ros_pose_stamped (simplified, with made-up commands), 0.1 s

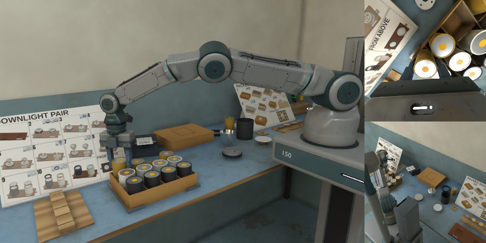R 611 -417 87, -1 1 -100, -71 70 1, 54. Base. Camera 862 400 469, -51 -82 -27, -84 54 -3
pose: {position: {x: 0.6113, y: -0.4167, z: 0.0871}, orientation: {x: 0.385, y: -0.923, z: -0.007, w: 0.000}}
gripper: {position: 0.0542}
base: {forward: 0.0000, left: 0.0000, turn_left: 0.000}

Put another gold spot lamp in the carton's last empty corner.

pose: {position: {x: 0.6112, y: -0.4166, z: 0.0693}, orientation: {x: 0.385, y: -0.923, z: -0.007, w: -0.001}}
gripper: {position: 0.0442}
